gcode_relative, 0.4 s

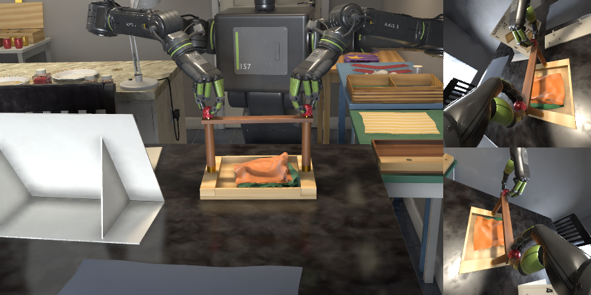R 475 -51 1107, 0 0 -100, 37 93 1, 16, tips 15 30 124, 23 59 125, 6 63 125, -10 43 56, -22 42 51. L 433 180 1106, 1 0 -100, -74 67 0, 17, tips 15 -31 124, 23 -62 125, 7 -64 125, -10 -43 56, -22 -42 51. Base. Camera 1694 336 1482, -90 -26 -35, -27 96 -4

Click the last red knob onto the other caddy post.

T1 G91 G1 X0.0 Y0.0 Z0.0 A0.0 B0.0 C0.0 S1.2
T1 M100 (thumb) 0.1 4.2 -2.5
T1 M100 (index) 0.1 -1.0 -0.2
T2 G91 G1 X-0.3 Y0.4 Z-0.8 A0.0 B0.0 C0.0 S1.5
